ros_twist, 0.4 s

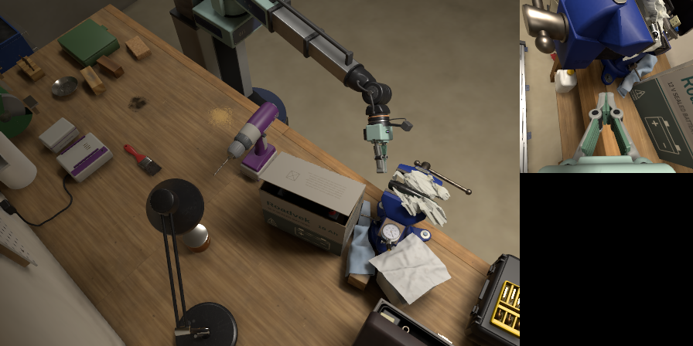R 970 -270 67, 60 -60 -54, -19 -76 63, 0. Camera 1264 -961 1225, -42 32 -85, 72 69 -9

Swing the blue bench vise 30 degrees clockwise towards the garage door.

twist: {linear: {x: 0.119, y: 0.034, z: -0.001}, angular: {x: -0.25, y: 0.15, z: 0.25}}
gripper: {position: 0.000}
